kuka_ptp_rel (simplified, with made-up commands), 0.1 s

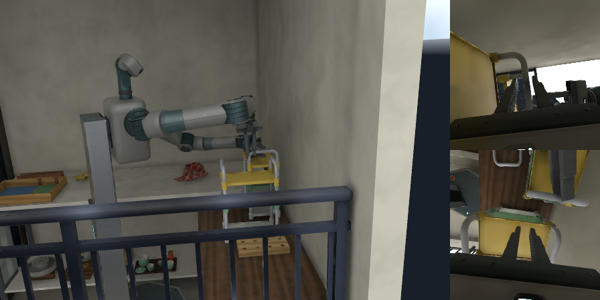R joints 103 45 -101 106 -84 85 -10, 604 -249 407, 4 -1 -100, 94 -34 5, 22. L joints 54 7 -51 59 -51 53 6, 710 -183 382, -2 -100 0, 0 0 100, 36. Torso joints 843. Base. Camera -283 -1939 972, 39 88 -27, 91 -41 -5

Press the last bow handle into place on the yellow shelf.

L: PTP_REL {A1 0.00, A2 -0.04, A3 0.01, A4 -0.09, A5 0.01, A6 0.04, A7 -0.05}
